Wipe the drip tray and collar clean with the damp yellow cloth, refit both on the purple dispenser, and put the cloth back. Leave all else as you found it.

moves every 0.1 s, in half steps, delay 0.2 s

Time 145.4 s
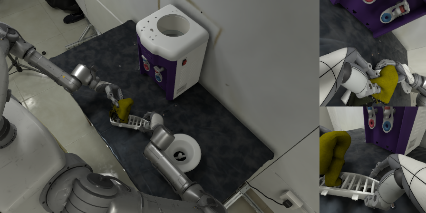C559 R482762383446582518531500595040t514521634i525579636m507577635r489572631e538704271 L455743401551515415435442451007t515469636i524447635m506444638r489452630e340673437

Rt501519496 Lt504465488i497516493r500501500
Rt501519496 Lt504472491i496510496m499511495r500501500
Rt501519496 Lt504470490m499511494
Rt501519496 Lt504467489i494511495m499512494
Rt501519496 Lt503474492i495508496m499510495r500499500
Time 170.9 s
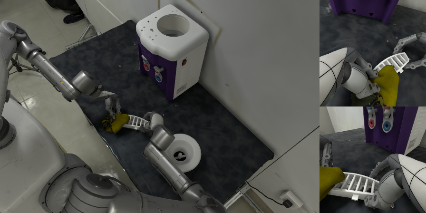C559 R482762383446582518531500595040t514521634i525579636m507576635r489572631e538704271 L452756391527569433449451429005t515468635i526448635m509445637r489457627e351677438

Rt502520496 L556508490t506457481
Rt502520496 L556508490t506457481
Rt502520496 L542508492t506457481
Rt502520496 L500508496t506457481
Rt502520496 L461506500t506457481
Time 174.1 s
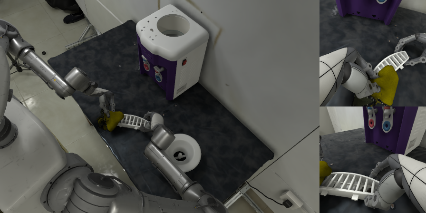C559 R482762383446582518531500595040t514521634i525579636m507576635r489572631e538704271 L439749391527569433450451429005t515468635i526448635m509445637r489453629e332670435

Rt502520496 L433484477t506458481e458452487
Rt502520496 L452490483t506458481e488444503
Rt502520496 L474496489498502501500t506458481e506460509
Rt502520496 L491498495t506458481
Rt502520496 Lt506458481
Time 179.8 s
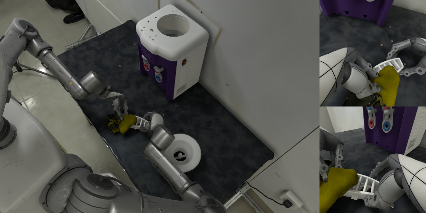C559 R482762383446582518532500595040t514522634i525580636m507576635r489572631e537704271 L459756392527568432449450430005t515468635i526449635m509446637r489458627e358673441

Rt502520496 L491510462t506457481
Rt502520496 L490510452t506457481
Rt502520496r500497499 L491512452t506457481
Rt502520496 L492510458t506457481
Rt502520496 L496510484t506457481
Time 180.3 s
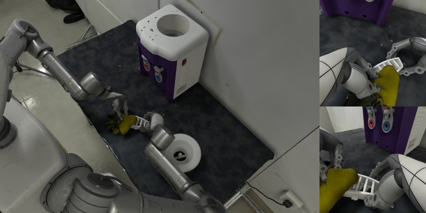C559 R482762383446582518532500595040t514521634i525579636m507576635r488572632e538704271 L458756387527569433450451429005t515468635i526448635m509445637r489457627e357678439

Rt502520496 L501512513t506457481
Rt502520496m499495499 L504512531t506457481
R500498500500500500500t502520496 L505510539t506457481
Rt502520496 L504510543t506457481
Rt502519496 L504510542t506457481
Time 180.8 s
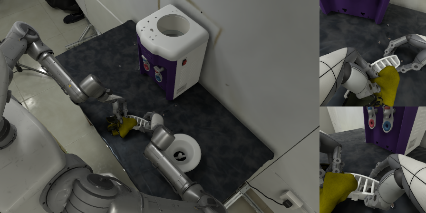C559 R482762383446582518531500595040t514521634i525579636m506576635r488572631e538704271 L458756388527568432449450430005t515468635i526449635m509446637r489457627e357676440

Rt502519496i499487497r500498500 L492512518t506457481
R499500498t501519496m500494498 L481512486t506457481
Rt501519496 L474512467t506457481
Rt501519496 L471510460t506457481
Rt501519496 L472512457t506457481
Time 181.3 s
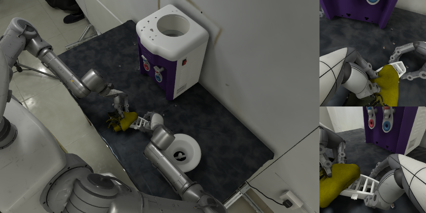C559 R482762383446582518531500595040t514522634i525579636m506576635r488572632e538704271 L458756392527569433449451429005t515468635i526448635m509445637r489457627e355676440

Rt501519496 L476510462t506457481
Rt501519496 L483510485t506457481
Rt501520496i499488498m500495499 L493514514t506457481
Rt501520496 L499512530t506457481
Rt501520496 L500510537t506457481
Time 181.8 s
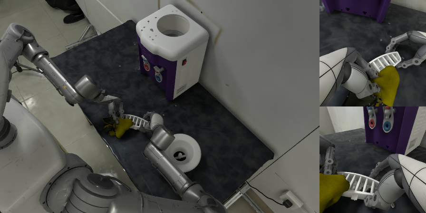C559 R482762383446582518531500595040t514521634i525579636m506576635r488572632e538704271 L453756387527569432449451429005t515468635i526448635m509445637r489457627e352678438

Rt501519496 L501510540t506457481
Rt501519496i499487497 L500512539t506457481
Rt501519496 L497512514t506457481
Rt501519496 L491512484t506457481
Rt501519496 L488510466t506457481
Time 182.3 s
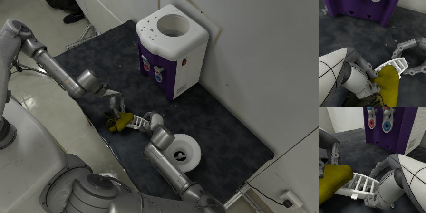C559 R482762383446582518531500595040t514522634i525580636m506576635r488572632e538704271 L454756394527568432449450430005t515468635i526449635m509446637r489458627e351674439

Rt501519496 L487510458t506457481
Rt501519496 L487512456t506457481
Rt501519496 L488510460t506457481
Rt501519496 L494510485t506457481
Rt501520496i499489498 L501512513t506457481
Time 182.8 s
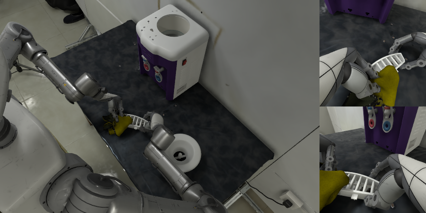C559 R482762383446582518531500595040t514521634i525579636m506576635r488572632e538704271 L452756387527569433450451429005t515468635i526448635m509445637r489457627e350679437

Rt501520496 L503512529t506457481
Rt501520496 L503510535t506457481
Rt501520496i499488498 L503510540t506457481
Rt501519496 L503512540t506457481
Rt500519495 L500512528t506457481
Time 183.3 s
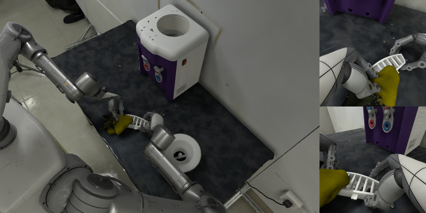C559 R482762383446582518531500595040t514522634i525580636m506576636r488572632e538704271 L453756391527568432449450430005t515468635i526449635m509446637r489458626e350676439

Rt500519496 Lt506457481
Rt500519496 Lt506457482
Rt500519496 Lt506457482
Rt500519496 Lt506457482
Rt500519496 Lt506457481
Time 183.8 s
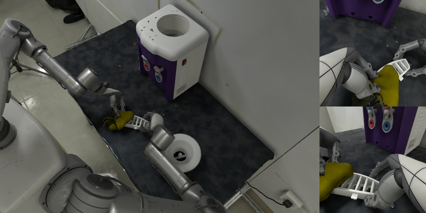C559 R482762383446582518531500595040t514522634i525580636m506576636r488572632e537704271 L454756395527568432449450430005t515468636i525449635m509446637r489458627e350674439

Rt500519496 Lt506457481
Rt500519496 Lt506457481
Rt500519496 Lt506457481
Rt500519496 Lt506457481
Rt500519496i498487497 Lt506457481
Rt500519496 Lt506457481
Rt500519496 Lt506457481
Rt500519496 Lt506457481
Rt500519496m501495498 Lt506457481
Rt500519496 Lt506457481
Rt500519496 Lt506457481
Rt500519496m500495499 Lt506457481
Rt500519496 Lt506457481
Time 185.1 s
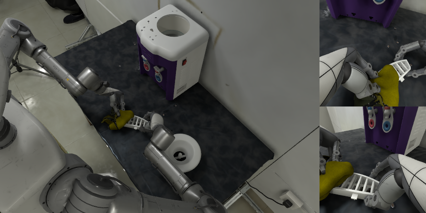C559 R482762383446582518531500595040t514522634i524579636m507576635r488572632e538704271 L454756396527568432449450430005t515468636i525449635m509446637r489457627e350674439

Rt500519496 Lt506457481
Rt499519496 Lt506457481
Rt499519496 L499498498500500500500t506457481
Rt499519496 L495486498t506457481
Rt499519496 L485476495t506457481
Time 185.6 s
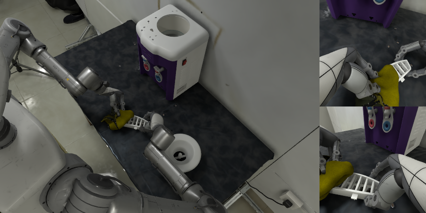C559 R482762383446582518531500595040t514522634i524579636m507576635r488572632e538704271 L454755396527568432449450430005t515468636i526449635m509445637r489456628e350673440

Rt499519496 L460466486t506457481
Rt499519496i499488498 L435464477500498500500t506457481
Rt499519496 L415470470t506457481
Rt499519496r500498499 L404480465t506457481e418472477
Rt499519496 L409486466t506457481
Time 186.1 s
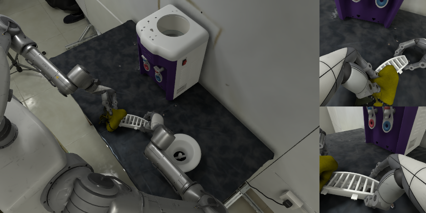C559 R482762383446582518531500595040t514522634i525579636m507576635r488572632e538704271 L441747392528569433451451429005t515468635i526448635m509445637r489454629e337668437

Rt499519496r500497499 L421488469t506457481
Rt499519496 L438492475t506457481
Rt499519496 L456494481t506457481e481466495
Rt499519496 L477496490t505460483i494518491m496514493e502468506
Rt499519496 L494498496t504465487i495515493m496512494r500499501e509486505
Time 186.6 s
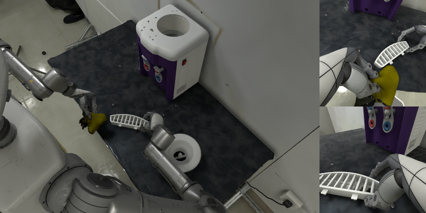C559 R482762383446582518531500595040t514522634i525579636m507576635r488572631e538704271 L422744385528569433450451429005t515468635i526448635m509445637r489454629e321661431

Rt499519496 Lt504466488
Rt499519496 Lt504465487m500513493
Rt499519496 Lt505462485i495518492m501514493r500499500
Rt499519496 Lt505459482i495519490m500515492
Rt499519496 Lt505460484i495518491
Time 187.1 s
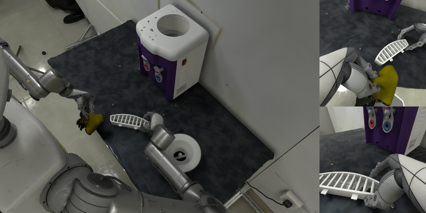C559 R482762383446582518531500595040t514522634i525579636m507576635r488572631e538704271 L421744385528568433450450429006t515468636i525448635m508444637r489453629e321659432

Rt499519496 Lt505459483i494519491
Rt499519496 Lt506458482i494521490
Rt499519496 Lt506458481
Rt499519496 Lt506458481r500499501
Rt499519496 Lt506458481
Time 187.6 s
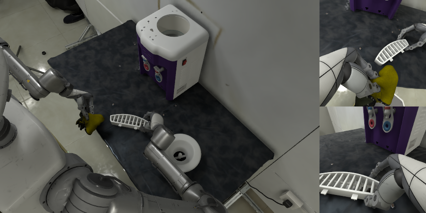C559 R482762383446582518531500595040t514522634i525579636m507576635r488572631e538704271 L421744385528568433450450429005t515468636i525448635m502445637r489454629e321659432

Rt499519496 Lt506458481
Rt499519496 Lt506458481
Rt499519496 Lt506458481
Rt498519496 Lt506458481
Rt498519496 Lt506458481
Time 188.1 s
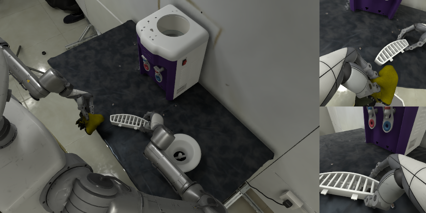C559 R482762383446582518531500595040t514522634i525579636m507576635r488572631e538704271 L421744385528568432450450429005t515468636i525448635m502446637r489454629e321659432

Rt498519496 Lt506458481
Rt498519496 L505498502497498499500t506458481
Rt498519496 L520496513491494493500t506458481
Rt498519496 L538492524483490485500t506458481
Rt498519496 L553490535477488479500t506458481
Rt498519496 L565488543473484474500t506458481
Rt498519496 L573488548471482471500t506458482
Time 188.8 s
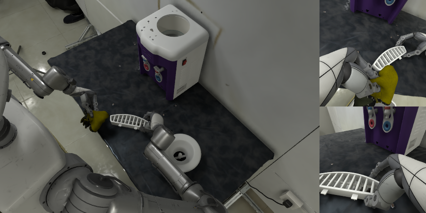C559 R482762383446582518531500595040t514521634i525579636m507576635r488572631e538704271 L429743390538557427449447432004t515467636i525448635m502446637r489455629e322661432

Rt498519496 L575488547469480471500t506458482
Rt498519496 L572488546469480471500t506458482
Rt498519496 L564490541473482474500t506458482
Rt498519496 L546498529479486480500t506458482
Rt498519496 L531508518486490486500t506458482
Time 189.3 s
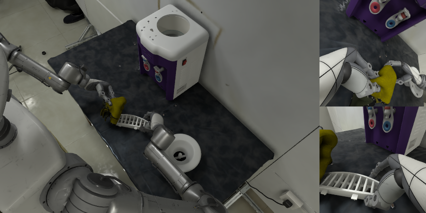C559 R482762383446582518531500595040t514521634i525579636m507576635r488572631e538704271 L449739403560523424445442439004t516467636i525448635m502446636r489455629e325677429

Rt498519496 L519516510493494492500t506458482
Rt498519496 L510522504t506458482
Rt498519496 L507526501t505458482
Rt498519496 L504528500t505458482
Rt498519496 L502526499t505458482
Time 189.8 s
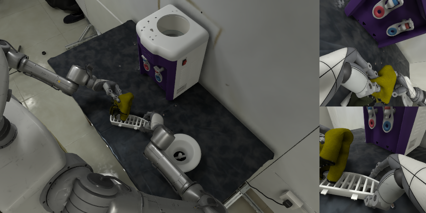C559 R482762383446582518531500595040t514521634i525579636m507576635r488572631e538704271 L455743406565514425444442441004t516467636i525448635m502446636r489455629e328686427

Rt498519496 L502522499t505458481
Rt498519496 Lt505458481
Rt498519496 Lt505458482
Rt498519496 L499498498t505458482
Rt498519496 Lt505458482
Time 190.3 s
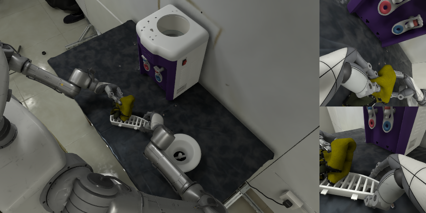C559 R482762383446582518531500595040t514521634i525579636m507576635r488572631e538704271 L455748406565514425444442441004t516467636i525447635m502446636r489455629e329690426

Rt498519496 Lt505458481
Rt498519496 L499500498t505458481
Rt498519496r501497499 L500508500t505459482
Rt498519496 L501514502t505459482
Rt498519496 L500516504t505458482
Rt498519496 L499514503t505458482
Rt498519496 Lt505458482
Rt498519496 L499502498t505459481
